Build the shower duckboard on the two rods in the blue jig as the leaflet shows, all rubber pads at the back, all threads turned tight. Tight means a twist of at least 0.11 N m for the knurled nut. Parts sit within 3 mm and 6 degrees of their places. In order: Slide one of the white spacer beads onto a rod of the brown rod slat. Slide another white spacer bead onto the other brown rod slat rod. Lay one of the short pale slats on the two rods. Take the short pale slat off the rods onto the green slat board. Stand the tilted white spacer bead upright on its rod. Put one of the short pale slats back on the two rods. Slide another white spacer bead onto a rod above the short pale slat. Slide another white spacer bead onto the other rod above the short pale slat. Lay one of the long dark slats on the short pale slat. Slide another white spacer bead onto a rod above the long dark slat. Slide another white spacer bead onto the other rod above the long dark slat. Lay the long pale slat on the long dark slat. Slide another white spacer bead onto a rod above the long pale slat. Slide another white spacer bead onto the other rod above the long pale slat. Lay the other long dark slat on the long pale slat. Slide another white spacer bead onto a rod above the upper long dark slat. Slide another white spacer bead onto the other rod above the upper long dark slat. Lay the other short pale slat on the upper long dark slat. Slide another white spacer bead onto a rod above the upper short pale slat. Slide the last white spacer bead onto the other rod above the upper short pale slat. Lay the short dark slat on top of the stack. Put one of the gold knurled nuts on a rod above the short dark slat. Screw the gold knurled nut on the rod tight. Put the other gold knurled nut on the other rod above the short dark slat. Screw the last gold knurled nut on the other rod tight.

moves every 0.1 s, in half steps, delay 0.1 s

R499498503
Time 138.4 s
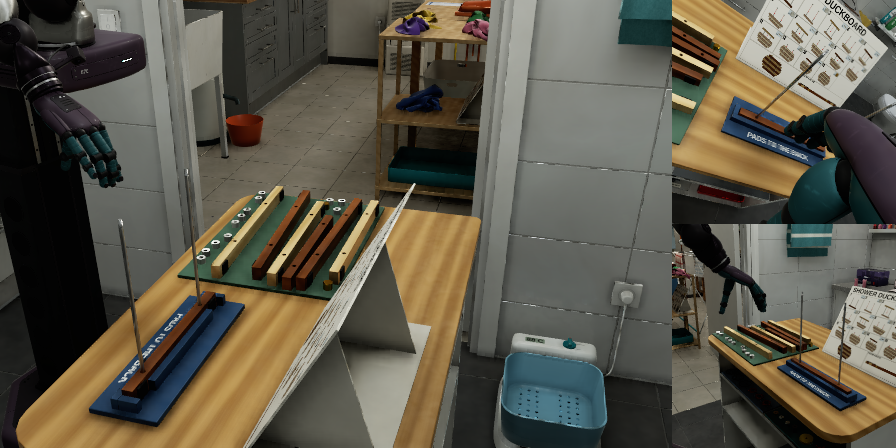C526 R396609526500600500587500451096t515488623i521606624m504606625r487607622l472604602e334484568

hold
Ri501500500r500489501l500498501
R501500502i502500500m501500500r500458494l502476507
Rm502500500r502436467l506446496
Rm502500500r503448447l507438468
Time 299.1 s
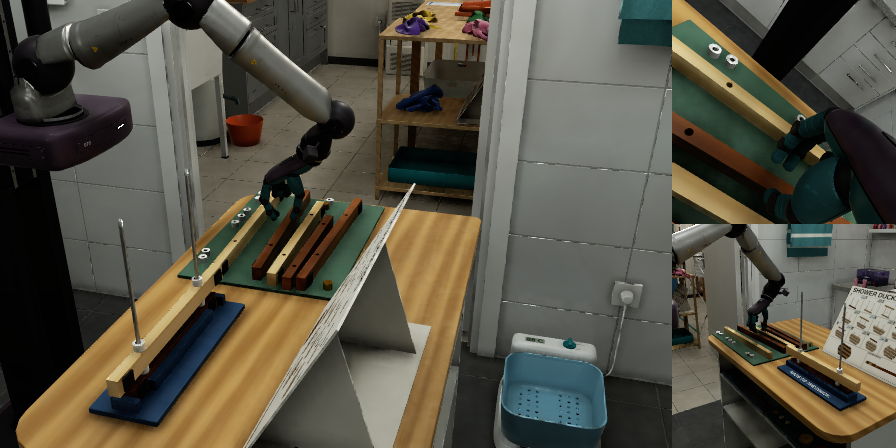C526 R473658584502600499403502522024t515527624i524566625m507566625r490540566l479539559e434548577

R497522499503500501500e509520507
R500528500e511526507
R500528500
R497522499
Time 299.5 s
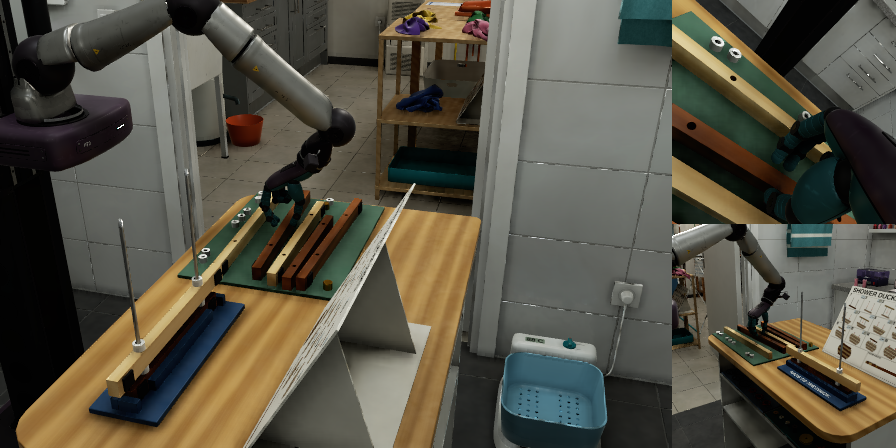C526 R474663584501600500402501522024t515527624i524566625m507566625r490540566l479539559e436552578

hold
hold
R497500499
Rt500505500i500496500m500496500
Rt500509500i500491500
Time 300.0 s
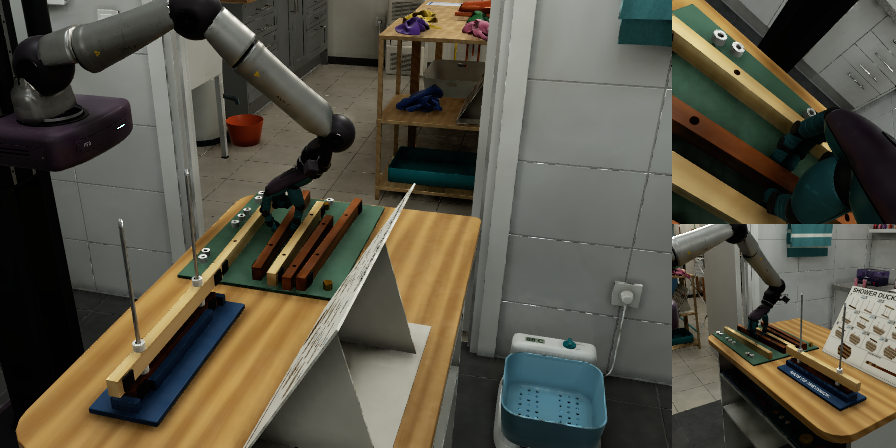C526 R473664584501600500402501522023t515528624i524565625m507566625r490540566l479539559e436553577

Rt500506500i500496500m500496500
Rt500501500i500499500m500495500
Rt500498500i500502500
Rt500503499i500498499m500499499
Rt501511497i499495499m499497498r500500498l500501499
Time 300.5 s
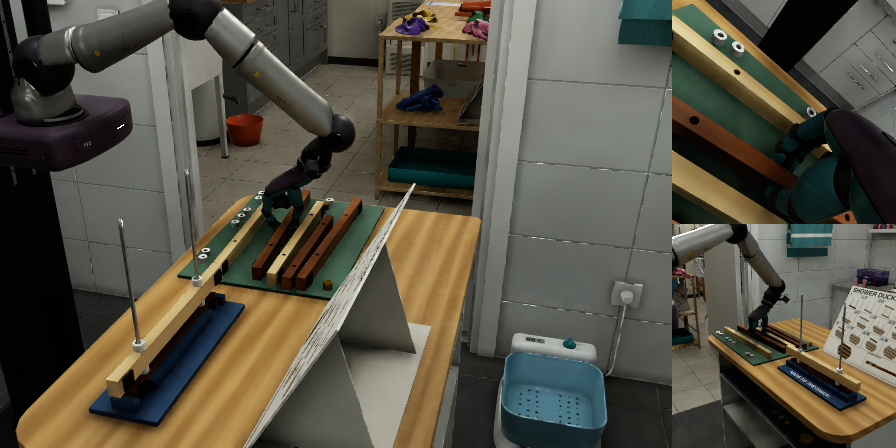C526 R473664584501600500402501522016t515530624i524562625m507561626r490540566l479539559e436553577

Rt502517495i499492498m499495497r500500497l500500497
Rt502517495i498491498m499493497l501500497
Rr500500497l501500497
Rr500500497l501501497
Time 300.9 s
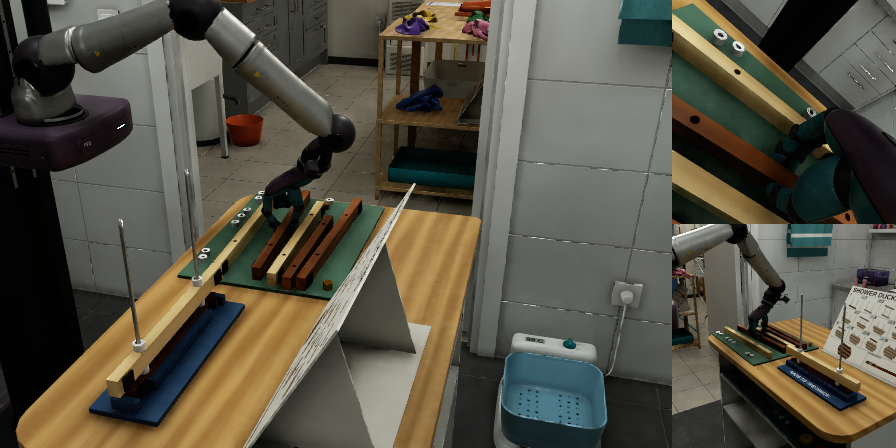C526 R473664584501600500402501522013t515533624i523561626m506562625r490540563l479539556e436553577

Rm500493497
Rr500500497l500500498
Rl500500498
R497496499t501516495r500501497l500500498
R497486499
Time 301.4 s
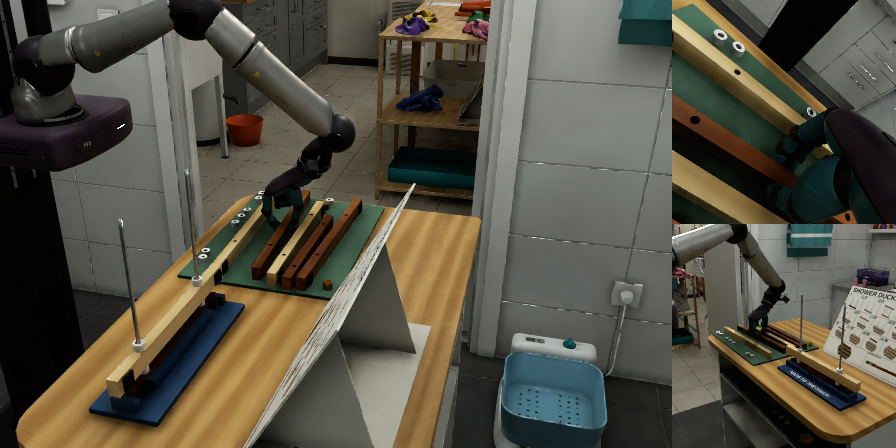C526 R473664584501600500402501522013t515533624i523561626m506562625r490540559l479540553e436553577

R497468499
R497442499i499491497r499501498l500501499
R499420496500502500500
R496414489500510500500
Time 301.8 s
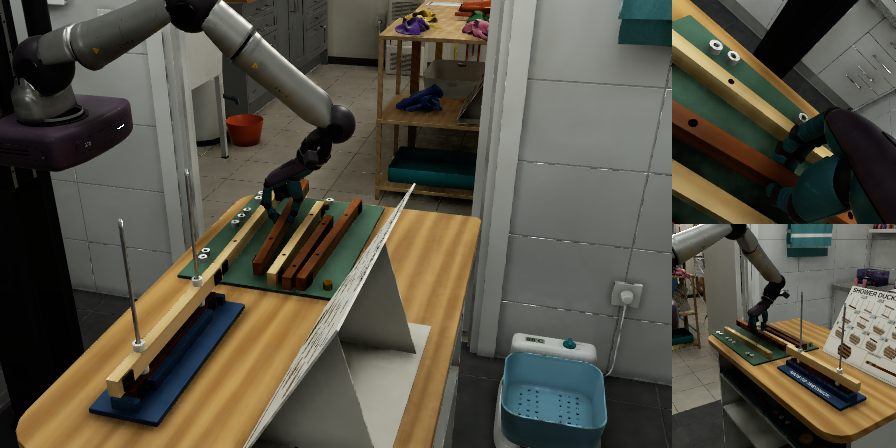C526 R473655584501600500403501522013t514533624i523561626m506562625r490542557l479541551e434547577

R490422480500518500500
R486436467500530500500r500502499l500501500
R483448459500538500500
R481454454500542500500
